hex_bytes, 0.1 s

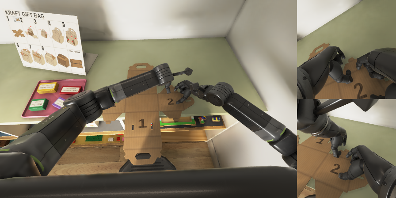R 147 559 366, -51 86 -2, -5 0 100, 43, tips 15 6 125, 15 84 126, 6 44 73, -10 40 65, -21 39 58. L 108 568 427, 22 97 -7, 4 -8 -100, 27, tips 16 -18 108, 16 -76 108, 6 -44 73, -10 -40 66, -21 -40 59. Base. Head -2 57. Camera 1389, 0 85 52, 100 0 0

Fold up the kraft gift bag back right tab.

7F08017FA80080080079A8008008008008008008008008008008008008008008008237F68097F67FF802B4A800800800800800800800800800800800800800800800800800800800800
